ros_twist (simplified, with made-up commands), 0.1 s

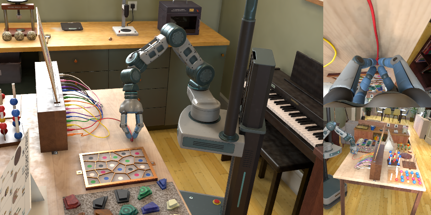R 366 227 26, -16 46 -87, -87 34 35, 11, tips 0 -15 158, 17 0 157, 0 15 157, -16 0 157. Base. Camera 37 1670 925, 12 -88 -45, -98 -17 7

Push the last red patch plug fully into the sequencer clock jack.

twist: {linear: {x: 0.000, y: 0.000, z: 0.000}, angular: {x: 0.00, y: 0.00, z: 0.00}}
gripper: {position: 0.000}
thumb: {thumb_x: 0.000, thumb_y: 0.012, thumb_z: 0.001}
index: {index_x: -0.017, index_y: 0.000, index_z: 0.001}
middle: {middle_x: 0.000, middle_y: -0.012, middle_z: 0.000}
ring: {ring_x: 0.015, ring_y: 0.000, ring_z: 0.000}
cmd_vel: {linear: {x: 0.000, y: 0.000}, angular: {z: 0.00}}
